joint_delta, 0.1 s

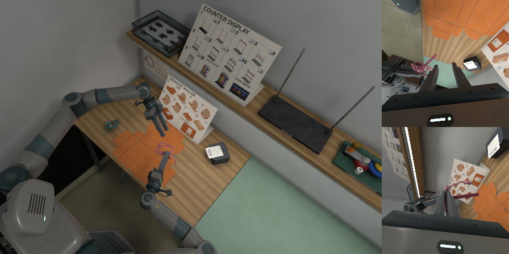R joints 60 39 -86 134 -25 -71 -6, 634 -48 1141, 93 38 0, 0 -1 -100, 6. L joints 88 28 -78 71 114 -75 -23, 729 59 1141, -3 -61 -79, 89 34 -30, 45. Torso joints 790. Base. Camera 148 -442 2308, 49 29 -82, 63 -77 11

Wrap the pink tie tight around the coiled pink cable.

R499500501499499500501499 L378604550656455732454495 B500500500
